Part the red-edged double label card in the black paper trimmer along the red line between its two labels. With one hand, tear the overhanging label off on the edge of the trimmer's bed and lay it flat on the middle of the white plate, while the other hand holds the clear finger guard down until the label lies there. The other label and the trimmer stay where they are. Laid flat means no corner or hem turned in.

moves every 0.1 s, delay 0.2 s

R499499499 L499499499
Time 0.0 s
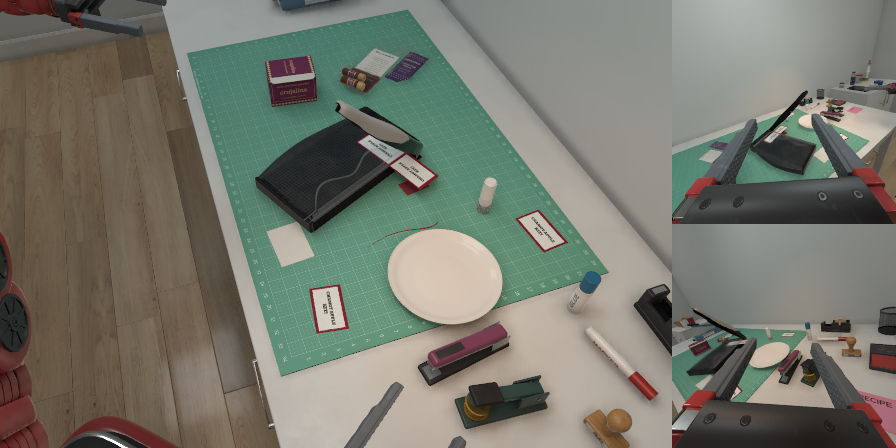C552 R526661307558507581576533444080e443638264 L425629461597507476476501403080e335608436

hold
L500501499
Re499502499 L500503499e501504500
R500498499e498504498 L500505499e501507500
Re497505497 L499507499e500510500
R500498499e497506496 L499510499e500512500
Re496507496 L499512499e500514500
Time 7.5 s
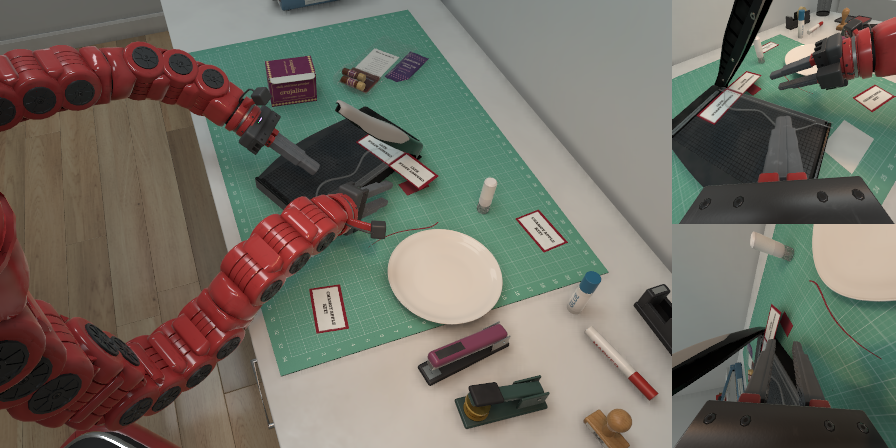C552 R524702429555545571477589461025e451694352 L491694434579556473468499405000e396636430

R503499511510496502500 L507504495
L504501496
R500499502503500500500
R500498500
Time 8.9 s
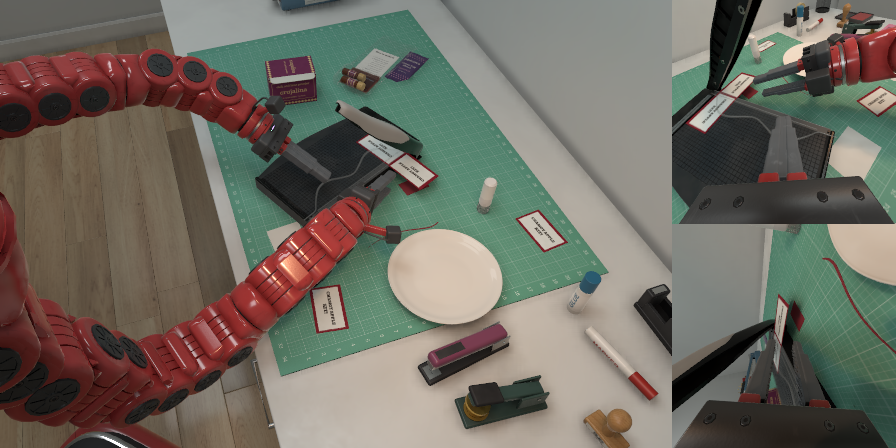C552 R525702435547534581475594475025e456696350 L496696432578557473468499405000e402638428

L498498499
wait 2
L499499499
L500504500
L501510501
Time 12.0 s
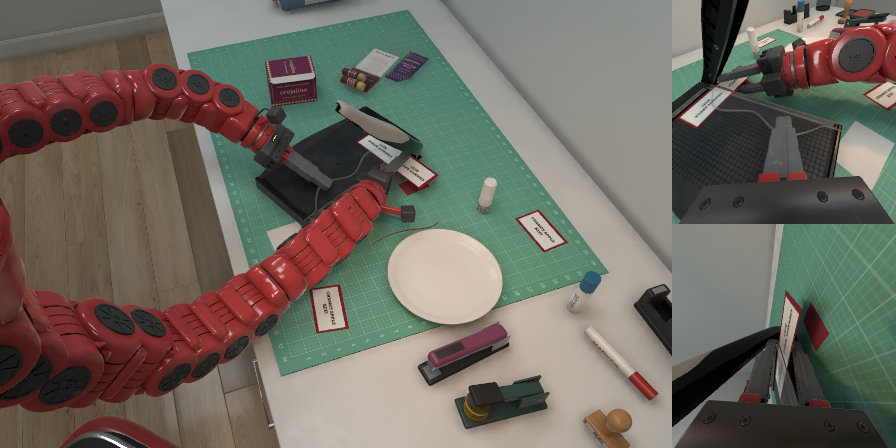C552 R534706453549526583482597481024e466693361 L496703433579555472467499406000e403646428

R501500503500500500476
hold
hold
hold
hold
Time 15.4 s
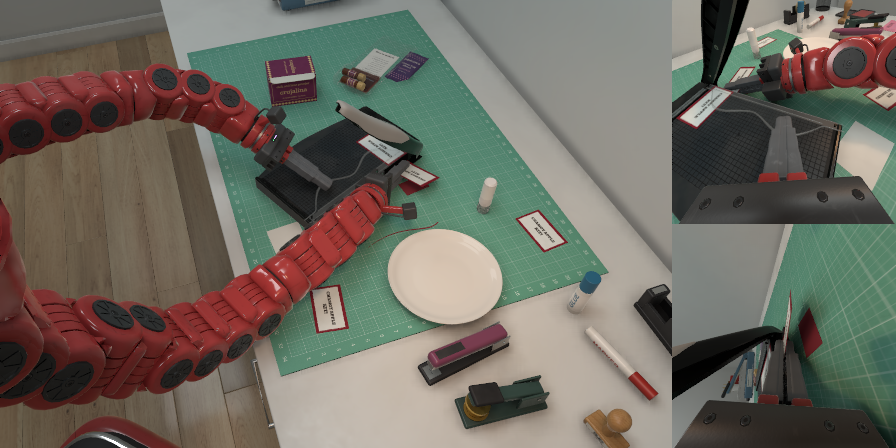C552 R535710453550527582495596471002e467693361 L496703433579555472467499406000e403646428

R498502506500499498500 L500500500500500501510
R497506518 L499500499500500501505
L500500500500500500500
hold
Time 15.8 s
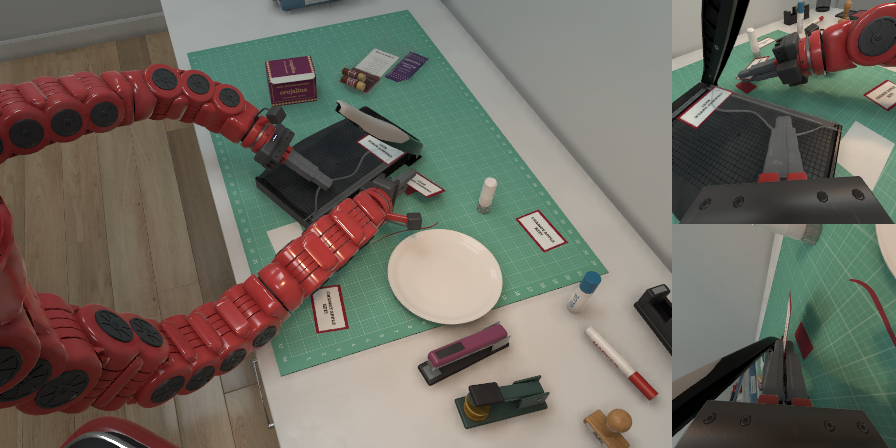C552 R537706444551532579485595471002e466693357 L496703433579555472467499406000e402647428

R499500500 L499500499
R499499499500500500500
R499500500 L499502500
hold
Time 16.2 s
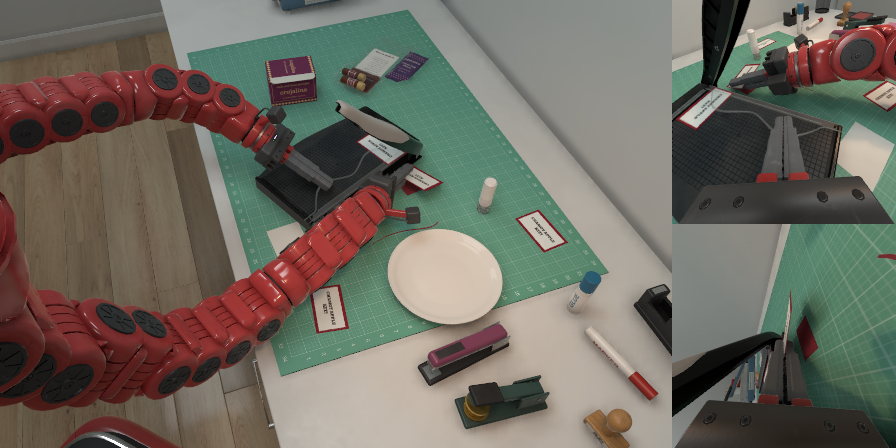C552 R537708450550529581492595471002e466694359 L497702432579554471467499406000e402647428

L499503500
hold
hold
hold
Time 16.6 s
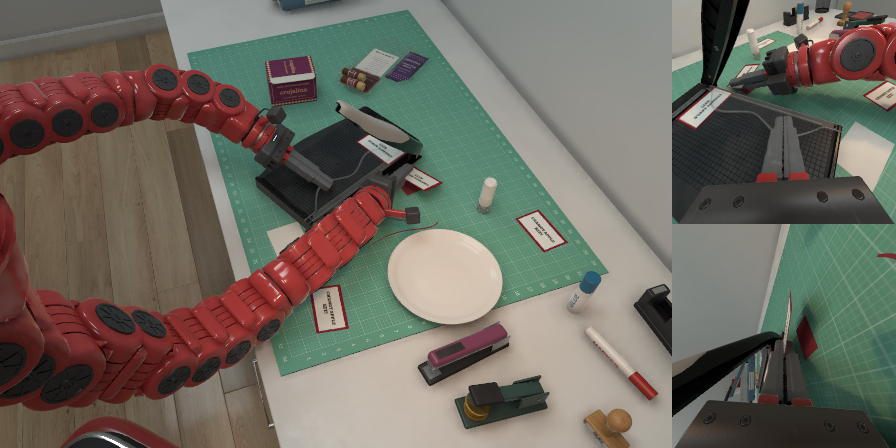C552 R537709450550529581491595471002e466693359 L497703432579554471467499406000e402647428

R501499495500501501500 L499503500
R503497490500502503500 L499504500
R504494481499504506500
R505490474498505508500
R505485464498508511500 L498504500
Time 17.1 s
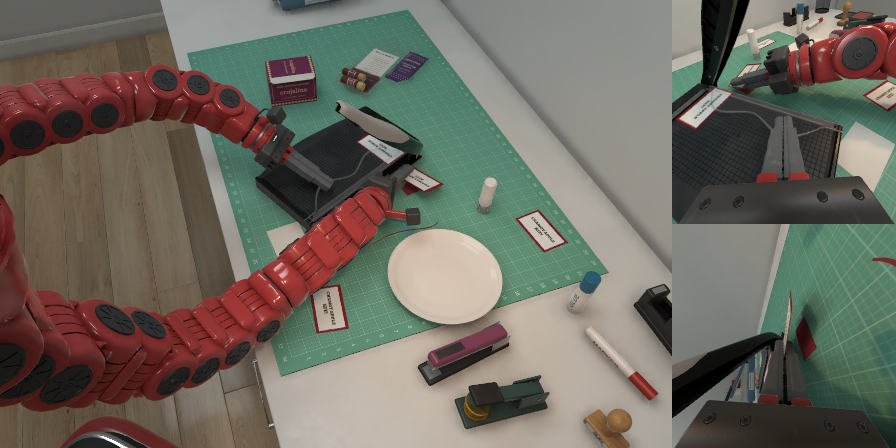C552 R537708448551529581490595472002e466694358 L497703432579554471467499406000e402647428

R505480456497510513500
R507481449497512514500
R509484445497512513500 L498505500
R511489443498511513500
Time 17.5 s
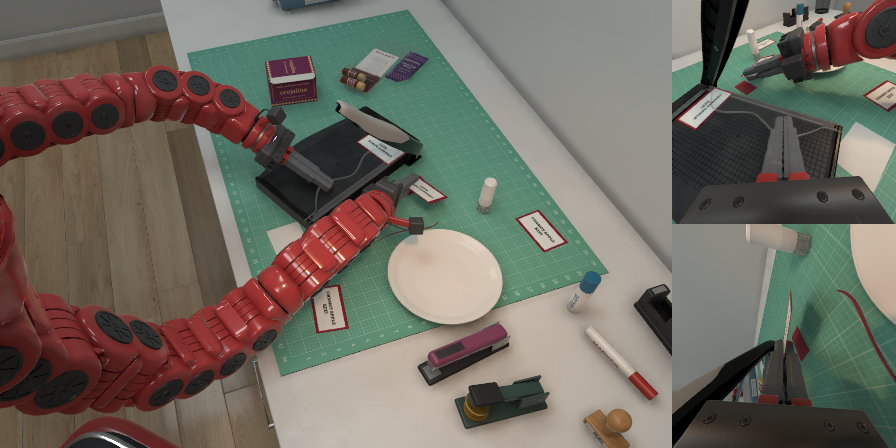C552 R538704438553537576478593471002e466693354 L497703432579554471467499406000e402648428

R512492442498511512500
R512498442498511512500
R511500443498512511500
R509507449498511511500
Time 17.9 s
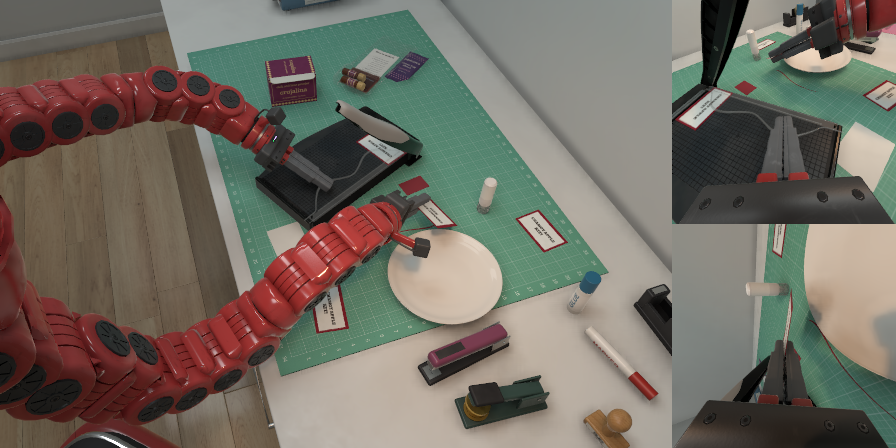C552 R541701420556547568461588472002e466691347 L497703432580553471467499406000e402648428

R508509456499510509500
R506511468499507507500
R504512478499505505500
R502508488
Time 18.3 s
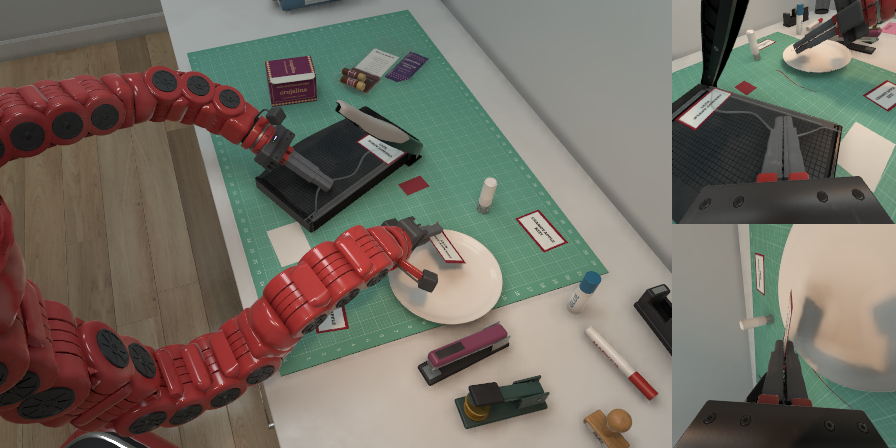C552 R545702403559554560448582477002e468690341 L497703432580553471467499406000e402648428

hold
hold
hold
hold
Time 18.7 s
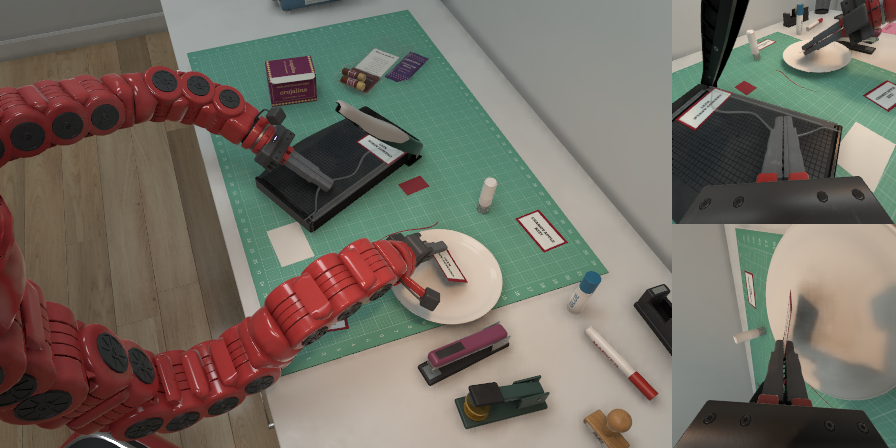C552 R546705397559557557444580478002e468691338 L497703432580553471467499406000e402648428

hold
hold
R500500501
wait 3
R499503500
R499506500
R499508500
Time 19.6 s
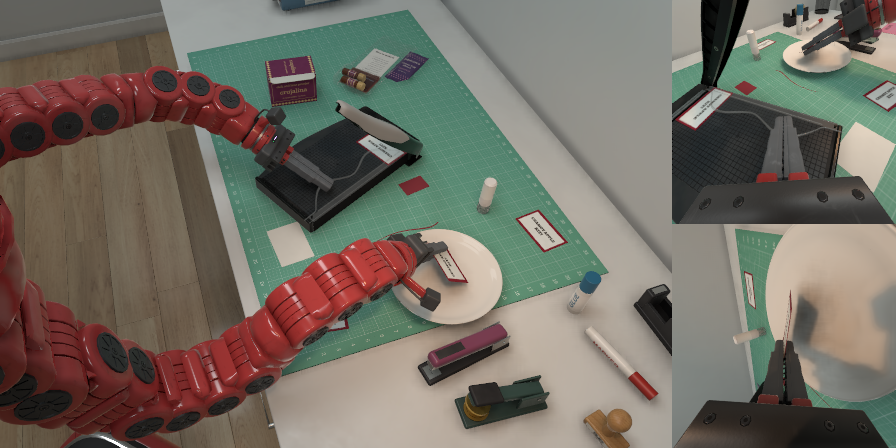C552 R546705397559557557444580478002e468691338 L497703432580553471467499406000e402648428

R499506499500500501513
hold
R500501500
hold
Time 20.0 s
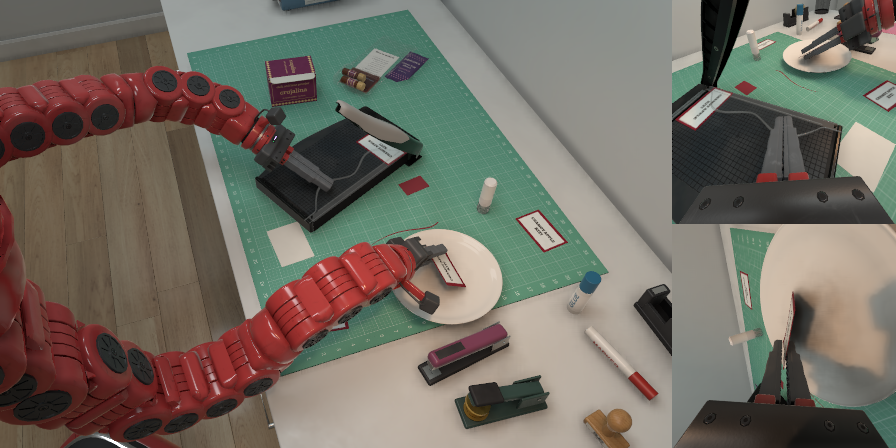C552 R546708397558557557443579478013e467692338 L497703432580553471467499406000e402648428

R499499500
R496499497
R492499494
R486499490
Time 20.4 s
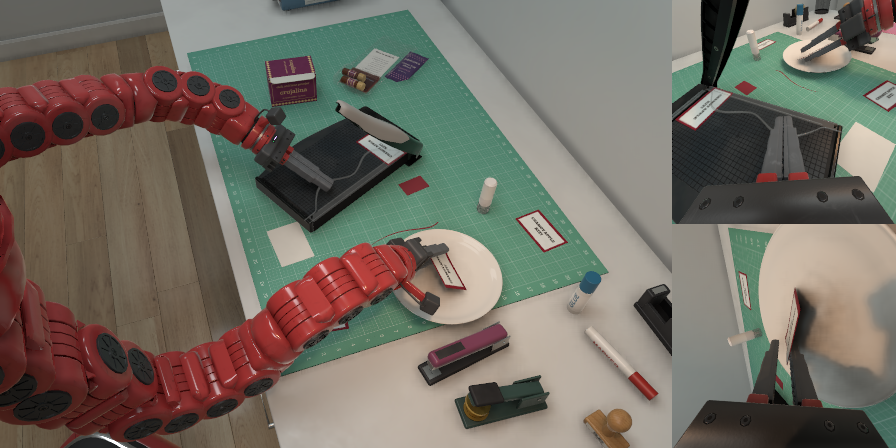C552 R546708397558558557443579478015e467692338 L497703432580553471467499406000e402648428

R481499487
R476499485
R474497483e476507492
R474495484e477505493
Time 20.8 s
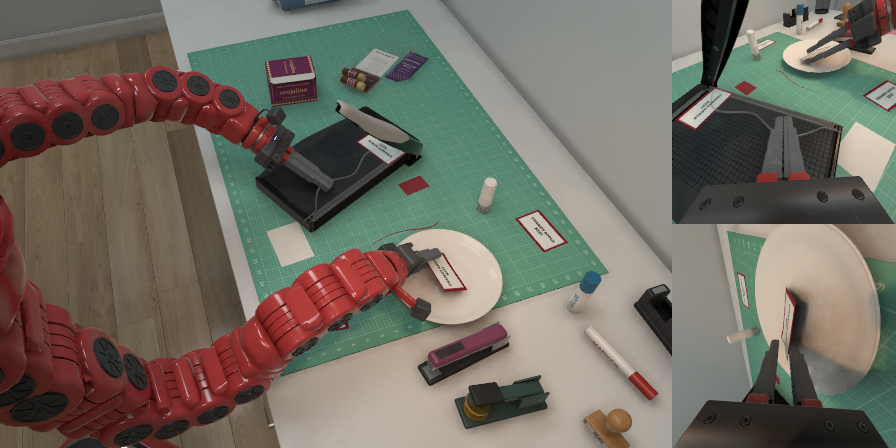C552 R542708394558558557443579478015e464693336 L497703432580553471467499406000e402648428

R476493485
R480493488
R485494492
R492493496
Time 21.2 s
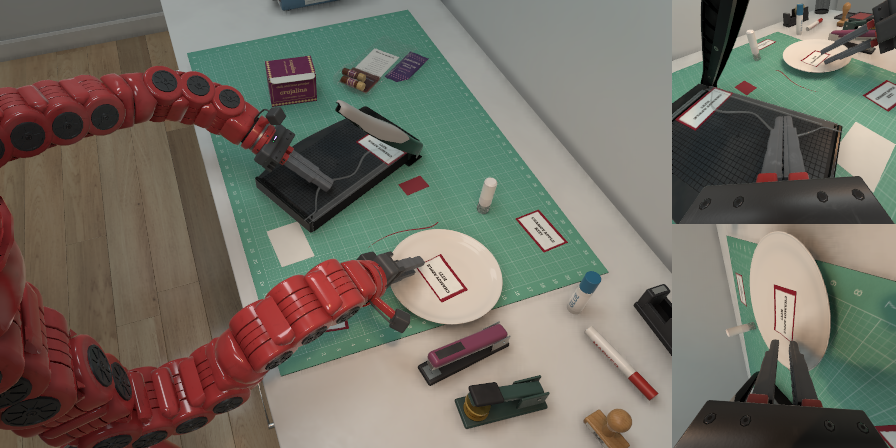C552 R534706389559557557443579479015e457695333 L497703432580553471467499406000e402648428

hold
hold
hold
R498496496 L498495501
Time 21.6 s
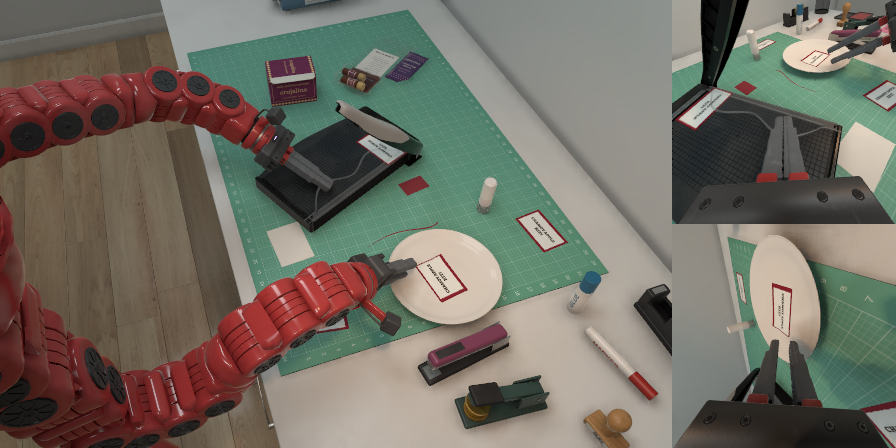C552 R531705387558557557443579478015e454695332 L497703432580553471467499406000e402648428

R497492492 L498484501
R496486486 L497469502
R495480482500500500521 L495456502501500501536
R495475480 L487450506
R496473481 L480452508
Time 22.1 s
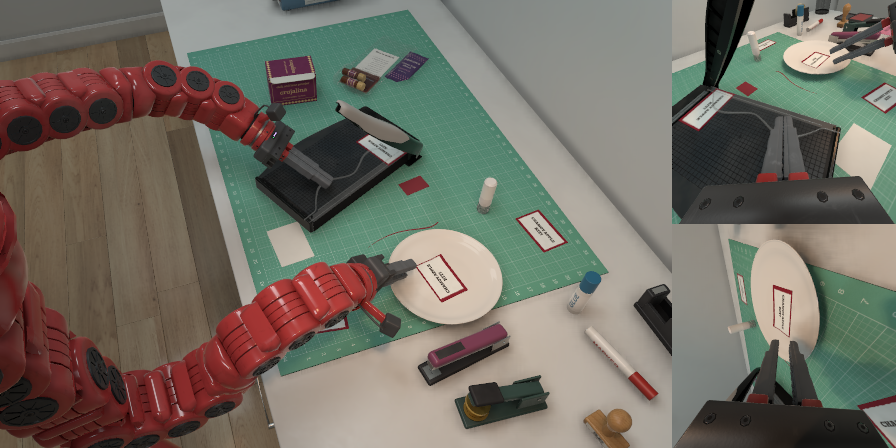C552 R530703385558558557443579478015e454694331 L497699433579554472467499406000e402644428

R497477485e510490492 L476457512
R499479488e513491486 L476463513e475481509
R499484491e515493478 L478471511e477491509
R499488494e516494474 L482477508e481498508
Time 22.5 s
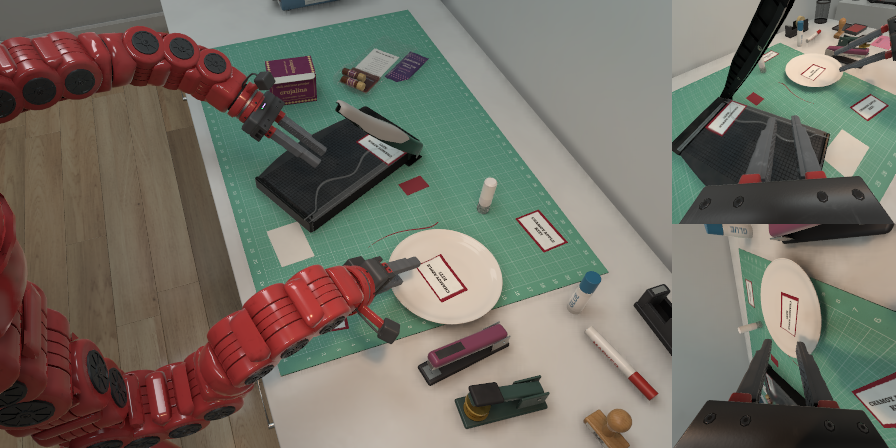C552 R529695379558558557443579479036e456691329 L492684435579555473467499405029e397629430

R499492496e512495479 L487486505
Re507497487
L497496501
hold
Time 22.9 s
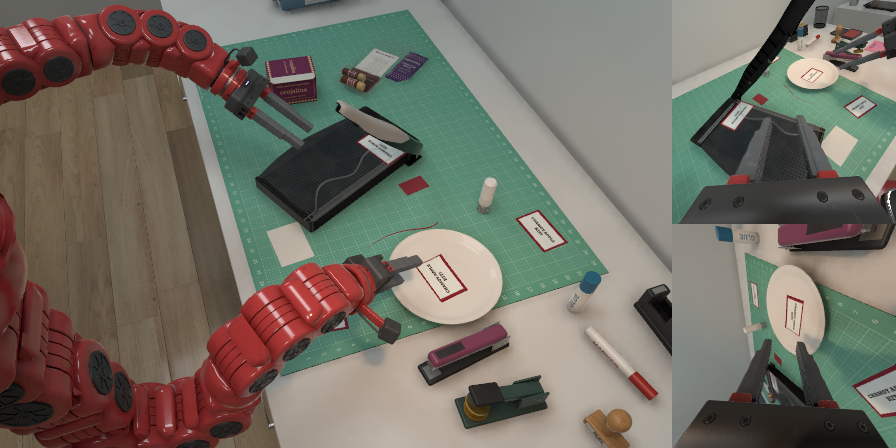C552 R529691377559558557443579478036e461689321 L486676439579555472467499406036e390626432

hold
hold
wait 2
R499500499e502500495
Re502500494
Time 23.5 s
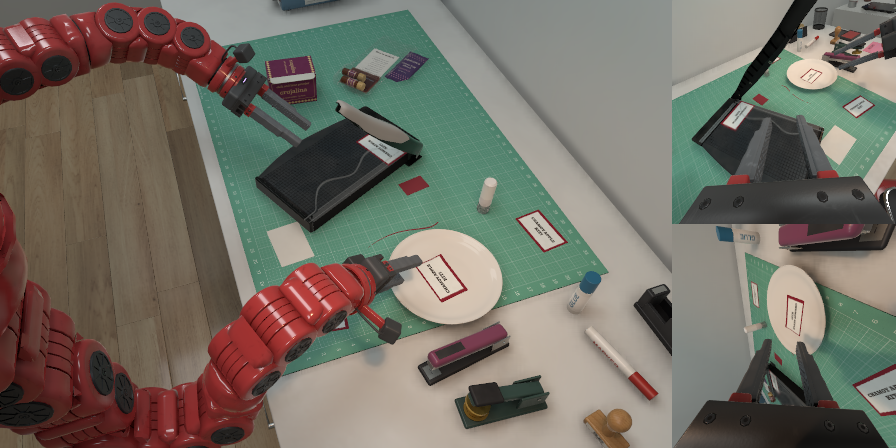C552 R529691377558558557443579478036e462688320 L485676439579555472467499406036e389627433

R499499498
hold
hold
hold
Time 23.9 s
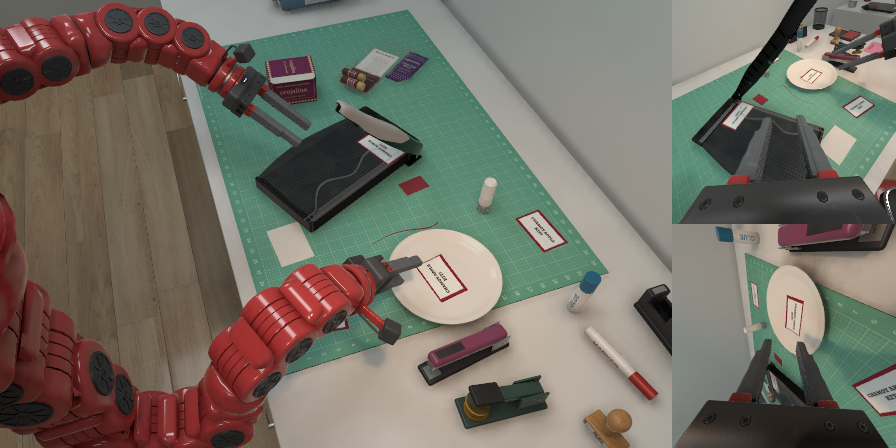C552 R529691377558558557443579478036e462688318 L485676439579555472467499406036e390627433

hold
hold
hold
hold
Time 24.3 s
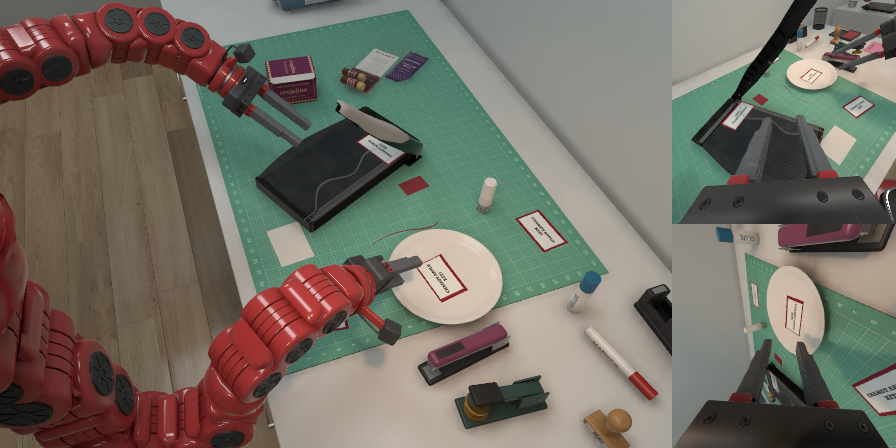C552 R529691376558558557443579478036e462688318 L485676439579555472467499406036e390627433

hold
hold
hold
hold
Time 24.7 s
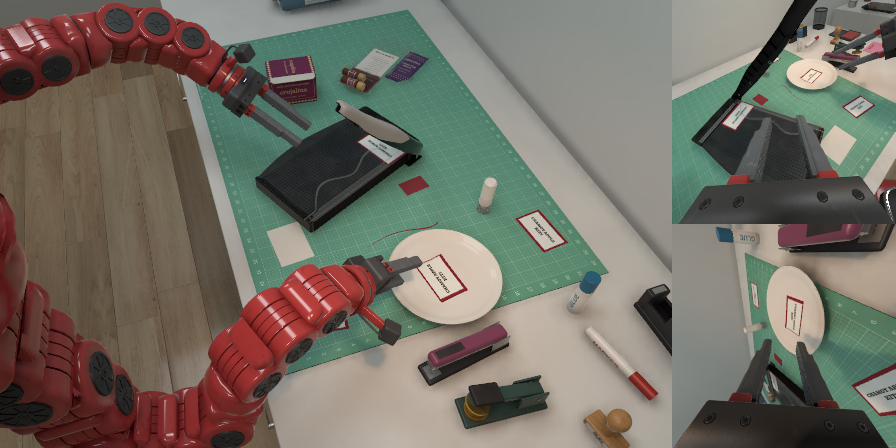C552 R529691376558558557443579478036e462688318 L485676439579555472467499406036e390627433

done
